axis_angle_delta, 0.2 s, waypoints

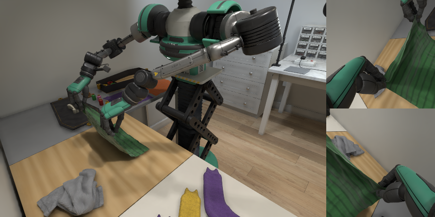R 533 -163 938, 14 4 -99, 96 24 14, 0, tips 12 42 124, 20 50 125, 4 51 126, -13 47 121, -28 49 110. L 531 96 944, 11 -9 -99, -81 57 -14, 0, tips 14 -39 126, 20 -51 126, 4 -51 126, -13 -47 122, -28 -49 109. Base. Camera 772 616 1330, -59 -63 -50, -71 70 -5

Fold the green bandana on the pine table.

right position: 4.2 0.0 -2.0; rotation: 0.19 -0.98 -0.01 2.4; thumb: 0.5 1.9 -0.7; index: -0.1 -1.1 -0.4; middle: 0.1 -0.7 -0.3; ring: 0.0 0.0 0.0; little: 0.0 0.1 0.0
left position: 4.2 0.0 -2.0; rotation: -0.29 -0.96 0.05 1.1; gripper: 0.0; thumb: 0.3 -2.1 -0.8; index: 0.0 1.2 -0.4; middle: 0.1 0.6 -0.3; ring: 0.0 -0.1 0.0; little: 0.0 -0.1 0.0
base: 0.0 0.0 0.0
